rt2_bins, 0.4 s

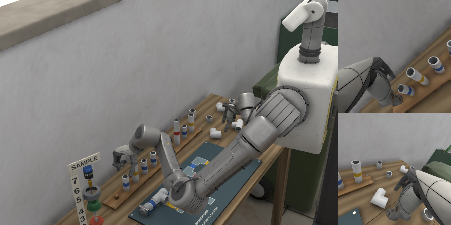R 451 -348 75, 29 14 -95, 43 -90 0, 36, tips 13 14 134, 16 87 136, 7 47 80, -11 43 71. L 688 190 110, 3 20 -98, -99 14 0, 32, tips 13 -18 134, 16 -84 136, 7 -47 81, -11 -43 71. Base. Camera -135 1336 1245, 40 -75 -52, -89 -45 -4

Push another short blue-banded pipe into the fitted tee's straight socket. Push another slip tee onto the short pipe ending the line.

0 118 63 128 128 128 96 166 128 128 128 128 128 128 128 128 128 128 128 128 128 128 128 128 128 128 178 128 128 128 128 128 128 128 128 128 128 128 128 128 128 128
